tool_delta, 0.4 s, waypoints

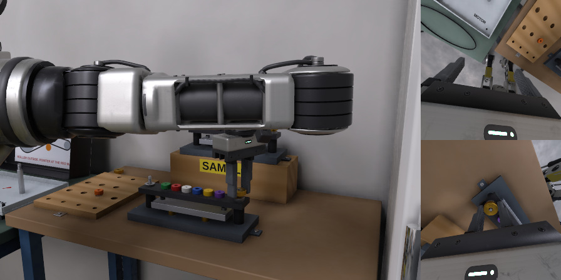R 60 269 766, 0 100 0, -76 0 -65, 29. L -519 103 888, 0 100 0, 100 0 -9, 110. Base. Camera 347, 0 21 98, 100 0 0

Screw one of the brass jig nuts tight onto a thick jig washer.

R501499499500500497515 L500500500 B500500500
